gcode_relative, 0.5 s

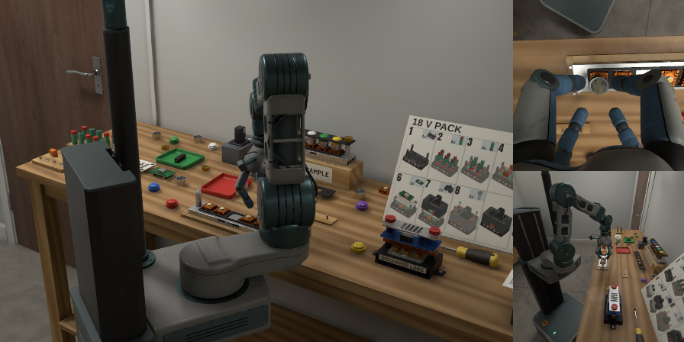R 321 264 95, 0 0 -100, 30 95 0, 56, tips 0 -38 157, 37 0 158, 0 37 158, -37 0 157. Base. Camera -407 -1153 875, 41 82 -40, 89 -45 0

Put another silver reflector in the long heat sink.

G91 G1 X110.9 Y20.9 Z24.9 A-0.2 B-0.1 C-11.0 S60.1
